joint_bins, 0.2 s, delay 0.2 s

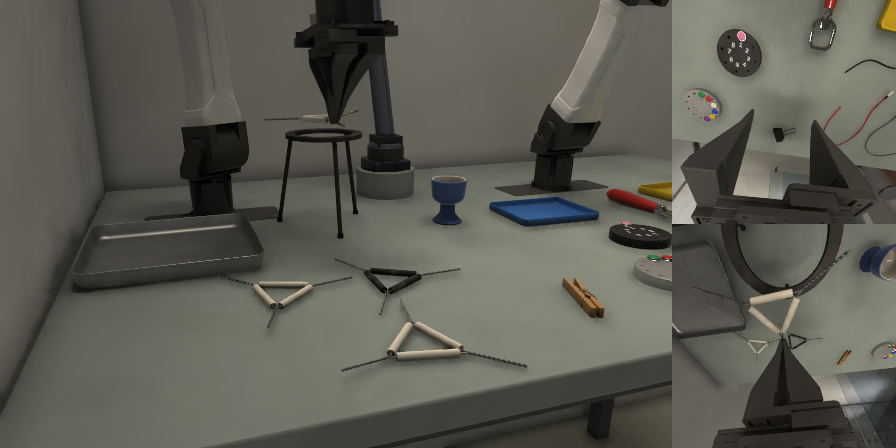R joints 33 -6 100 81 93 30, 241 -164 164, 11 1 -99, -6 100 1, 1. L joints 1 28 73 83 90 2, 398 295 109, -6 0 -100, -1 100 1, 75. Camera 852 -345 223, -92 27 -29, 29 96 -1

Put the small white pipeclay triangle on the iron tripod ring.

140 121 133 131 130 143 0 128 128 128 128 128 128 255
